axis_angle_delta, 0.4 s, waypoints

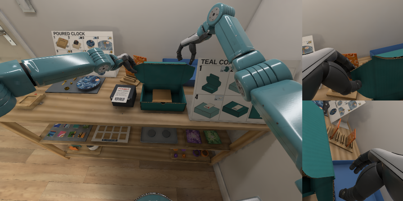R 710 -275 202, -4 -4 -100, 85 52 -5, 54, tips 15 12 125, 21 81 125, 4 81 125. L 716 -2 165, 17 -56 -81, -97 3 -23, 15, tips 15 -33 124, 21 -62 125, 4 -63 125. Base. Camera 179 -12 484, 68 -10 -73, -14 -99 0

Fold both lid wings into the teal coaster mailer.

right position: -0.5 0.2 -1.8; rotation: -0.32 -0.55 0.77 1.0; gripper: 5.5; thumb: 0.0 0.0 0.0; index: 0.0 0.0 0.0; middle: 0.0 0.0 0.0
left position: -0.1 -0.4 0.1; gripper: 0.4; thumb: 0.0 -0.4 0.0; index: 0.0 0.7 0.1; middle: 0.0 0.8 0.0
base: 0.0 0.0 0.0
